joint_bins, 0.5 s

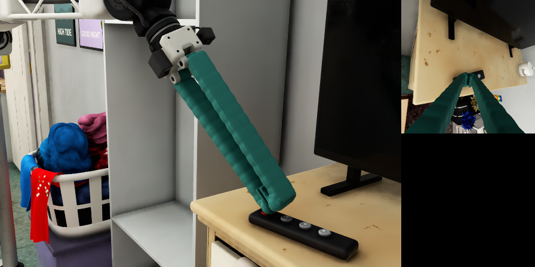R joints -25 18 71 -1 50 -59, 1005 442 54, 60 27 -75, 80 -18 57, 0. Torso joints 125. Camera 1452 -12 318, -79 55 -26, 57 82 2

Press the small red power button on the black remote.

128 131 118 128 136 127 0 128
